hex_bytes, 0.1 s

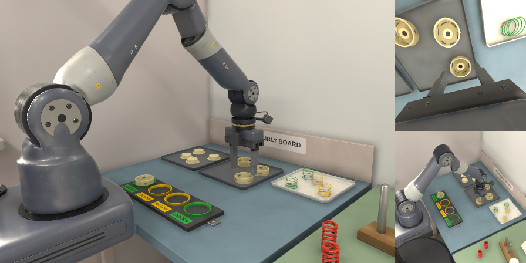R 126 318 870, 0 100 1, 65 0 -76, 65. Base. Camera 365, -1 23 97, 100 4 0

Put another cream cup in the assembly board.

7FF80B83C80080080067E800800800
